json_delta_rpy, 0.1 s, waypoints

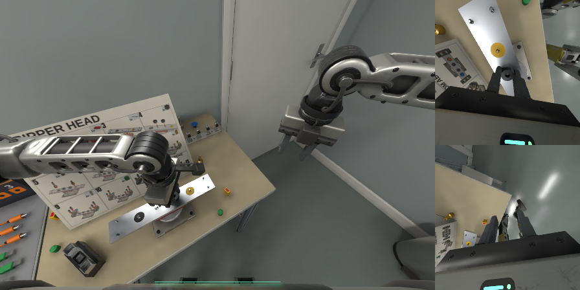R 361 -200 1052, 0 0 -100, -42 -91 0, 42. L 286 127 938, 0 0 -100, -99 10 0, 25. Base. Head 0 49. Camera 119 0 1358, 66 0 -75, 0 -100 0

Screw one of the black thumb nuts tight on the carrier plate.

{"right": {"position": {"x": -0.3, "y": 0.1, "z": 0.1}, "rotation": {"roll": -0.2, "pitch": -0.4, "yaw": 0.0}}, "left": {"position": {"x": -0.7, "y": 0.2, "z": -0.3}, "rotation": {"roll": 0.0, "pitch": 0.0, "yaw": -27.0}, "grip": 0.00}, "base": {"forward": 0.0, "left": 0.0, "turn_left": -0.1}, "head": {"pan": -0.1, "tilt": -0.8}}
